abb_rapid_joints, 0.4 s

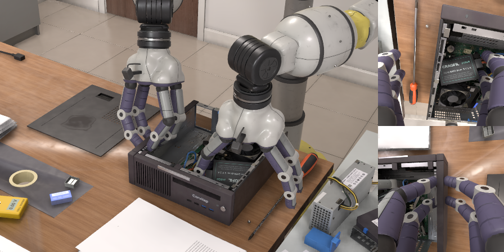R joints 78 -13 -59 29 55 -73 123, 999 122 81, 30 22 -93, 11 -98 -19, 10, tips 29 -18 234, 29 18 233, -29 21 233, -29 -6 232. L joints 81 19 -74 37 -105 95 -59, 946 382 48, -7 0 -100, 24 -97 -2, 202, tips 29 115 235, 29 -115 234, -29 -116 235, -29 115 235. Torso joints 590. Camera 1924 924 930, -67 -50 -55, -61 79 2
T_ROB_R: MoveAbsJ [78.3,-13.0,-59.4,28.6,54.8,-73.0,122.6], vmax, fine, tool0;
T_ROB_R: g_MoveTo 10.4;
T_ROB_R: Set_thumb [29.1,-17.8,233.6];
T_ROB_R: Set_index [29.5,18.2,232.6];
T_ROB_R: Set_middle [-29.5,21.4,232.7];
T_ROB_R: Set_ring [-29.5,-6.1,231.7];
T_ROB_L: MoveAbsJ [80.7,18.6,-73.6,36.8,-104.7,94.8,-59.0], vmax, fine, tool0;
T_ROB_L: g_MoveTo 201.7;
T_ROB_L: Set_thumb [29.4,115.3,234.6];
T_ROB_L: Set_index [29.5,-115.2,234.5];
T_ROB_L: Set_middle [-29.5,-115.6,234.9];
T_ROB_L: Set_ring [-29.5,115.3,234.9];
Set_torso [589.9];

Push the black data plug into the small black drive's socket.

T_ROB_R: MoveAbsJ [77.8,-12.1,-59.0,30.3,55.1,-73.0,123.4], vmax, fine, tool0;
T_ROB_R: g_MoveTo 0.0;
T_ROB_R: Set_thumb [29.3,13.1,216.8];
T_ROB_R: Set_index [29.5,-20.7,211.6];
T_ROB_R: Set_middle [-29.5,-16.1,214.1];
T_ROB_R: Set_ring [-29.5,20.1,218.5];
T_ROB_L: MoveAbsJ [80.6,19.0,-73.5,37.8,-104.7,94.9,-57.9], vmax, fine, tool0;
T_ROB_L: g_MoveTo 201.3;
T_ROB_L: Set_thumb [29.4,114.7,235.3];
T_ROB_L: Set_index [29.5,-115.1,234.5];
T_ROB_L: Set_middle [-29.5,-115.7,235.2];
T_ROB_L: Set_ring [-29.5,115.3,235.0];
